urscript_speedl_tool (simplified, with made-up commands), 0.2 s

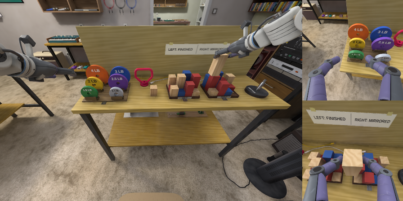R 350 180 534, -6 60 80, 100 1 7, 37, tips 0 -27 146, 0 27 147. L -352 201 380, -14 59 79, 98 0 18, 60, tips 0 39 146, 0 -37 147. Base. Head 0 41. Camera 422, 0 66 75, 100 0 0

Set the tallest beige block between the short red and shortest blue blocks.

right: speedl(in_tool([0.028, 0.221, 0.032, -0.04, 0.03, 0.03]), a=5)
right: rq_move(209)
right: set_thumb([0.000, 0.000, 0.000])
right: set_index([0.000, 0.000, 0.000])
left: speedl(in_tool([0.000, 0.000, 0.000, 0.00, 0.00, 0.00]), a=5)
left: rq_move(134)
left: set_thumb([0.000, 0.000, 0.000])
left: set_index([0.000, 0.000, 0.000])
set_base([0.000, 0.000, 0.00])
set_head([0.00, 0.00])
